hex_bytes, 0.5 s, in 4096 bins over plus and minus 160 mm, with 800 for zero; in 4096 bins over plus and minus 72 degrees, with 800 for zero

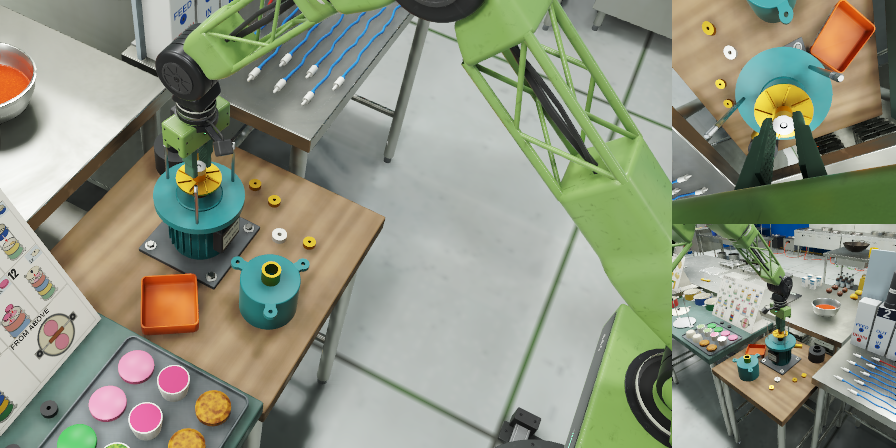R -119 985 871, 0 100 0, -60 0 -80, 23. Base. Camera 1190, 10 78 62, 99 -12 0

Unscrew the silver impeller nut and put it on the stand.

7FD7FB7FD7FC80D331FFE800800800
